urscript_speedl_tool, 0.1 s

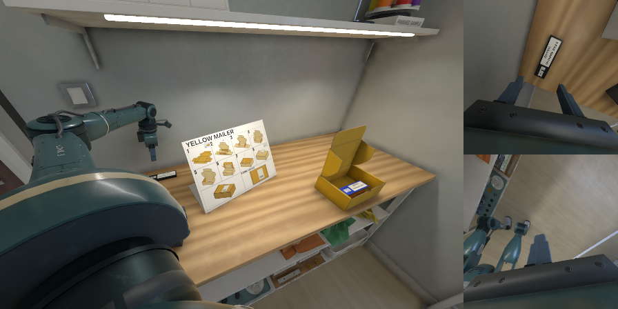R 432 370 -43, -1 100 -1, 95 0 -33, 0. L -371 395 605, -17 99 3, 49 11 -86, 68. Base. Head 44 33. Camera 1330, 0 55 83, 100 0 0

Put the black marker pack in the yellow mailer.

speedl(in_tool([0.000, 0.000, 0.000, 0.00, 0.00, 0.00]), a=5) # right
rq_move(255) # right
speedl(in_tool([0.046, -0.014, 0.146, -0.28, 0.39, 0.40]), a=5) # left
rq_move(98) # left
set_base([0.000, 0.000, 0.00])
set_head([0.00, 0.00])
